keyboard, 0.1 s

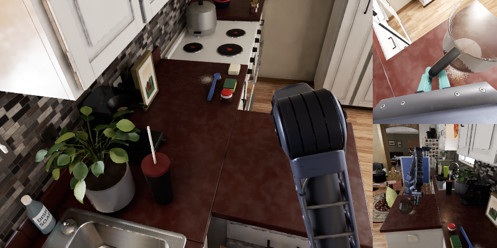R 363 843 895, 28 84 47, 80 7 -59, 16. Camera 967, -6 67 74, 100 9 0

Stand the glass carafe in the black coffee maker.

> a11 s2 q4 x16
